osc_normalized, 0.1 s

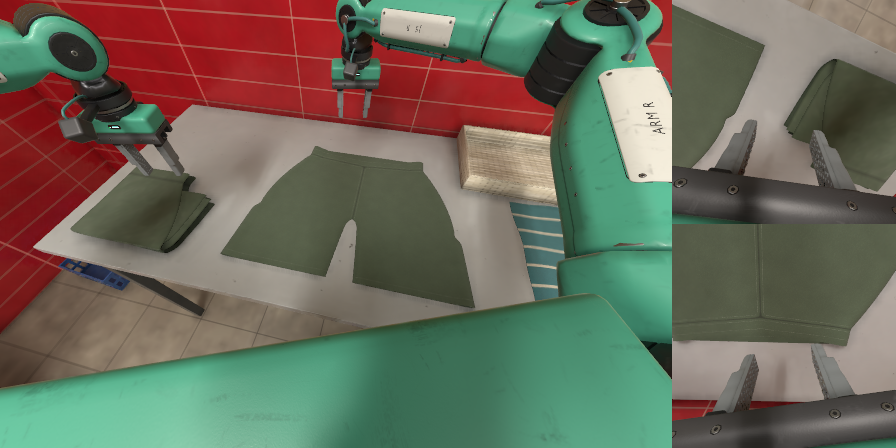R 728 -147 207, 6 -1 -100, 16 99 -1, 55. L 540 285 228, 0 1 -100, 16 99 1, 55. Base. Head -9 54. Camera 128 -10 548, 57 -9 -82, -15 -99 0

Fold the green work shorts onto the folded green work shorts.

[0.059, 0.061, -0.106, -0.005, -0.018, -0.029, 0.00, -0.058, -0.058, -0.118, 0.005, 0.000, -0.035, 0.00, 0.000, 0.000, 0.000, 0.000, 0.000]
